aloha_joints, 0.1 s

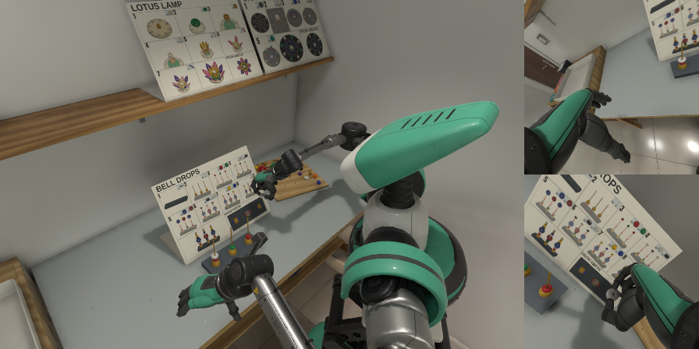R joints 91 69 -81 132 52 -87 82, 465 -223 149, 1 0 -100, 95 -32 1, 9, tips 18 30 106, 18 63 108, 7 45 63, -10 42 56, -22 41 51. L joints 51 98 -26 136 81 -71 45, 415 299 231, -1 1 -100, -100 0 1, 96, tips 15 12 123, 21 -106 124, 4 -106 125, -13 -107 122, -28 -104 102. Torso joints 223. Base. Camera 180 654 883, 26 -78 -56, -95 -31 0
[0.886, 1.709, -0.448, 2.376, 1.409, -1.233, 0.793, 1.00, 0.015, 0.012, 0.123, 0.021, -0.106, 0.124, 0.004, -0.106, 0.125, -0.013, -0.107, 0.122, -0.028, -0.104, 0.102, 1.590, 1.205, -1.422, 2.309, 0.905, -1.516, 1.425, 0.10, 0.018, 0.030, 0.106, 0.018, 0.063, 0.108, 0.007, 0.045, 0.063, -0.010, 0.042, 0.056, -0.022, 0.041, 0.051, 0.223, 0.000, 0.000, 0.000]

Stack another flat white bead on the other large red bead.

[0.887, 1.711, -0.448, 2.376, 1.411, -1.232, 0.792, 1.00, 0.015, 0.012, 0.123, 0.021, -0.106, 0.124, 0.004, -0.106, 0.125, -0.013, -0.107, 0.122, -0.028, -0.104, 0.102, 1.598, 1.028, -1.406, 2.262, 0.904, -1.592, 1.473, 0.00, 0.018, 0.033, 0.104, 0.019, 0.057, 0.105, 0.007, 0.045, 0.063, -0.010, 0.042, 0.056, -0.021, 0.042, 0.051, 0.223, 0.000, 0.000, 0.000]
